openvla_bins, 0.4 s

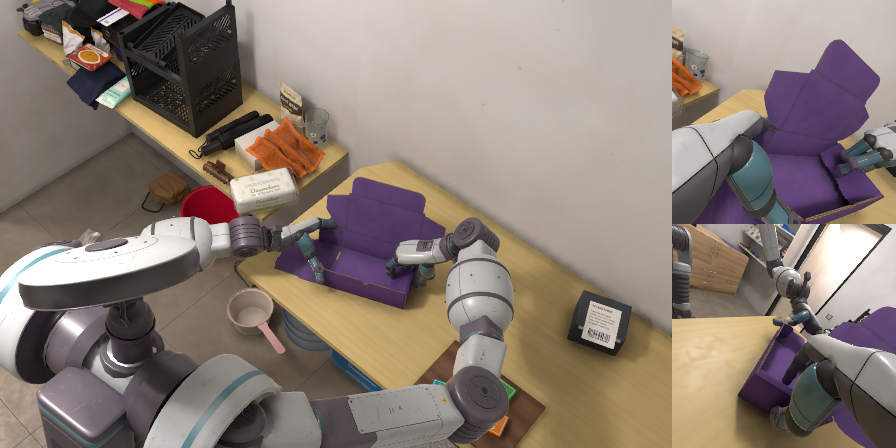R 176 137 1889, -15 57 81, -93 -36 8, 24, tips 22 27 152, 23 88 154, 9 54 89. L 4 82 1930, 77 61 18, -38 67 -64, 119, tips 21 36 137, 30 -140 146, 6 -143 146. Base. Camera 2486, 3 -63 -77

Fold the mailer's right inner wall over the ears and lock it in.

132 130 129 122 141 118 38 128 130 128 128 126 128 128 128 128 128 128 128 128 128 128 254 128 128 128 128 128 128 128 128 128 128 128 128
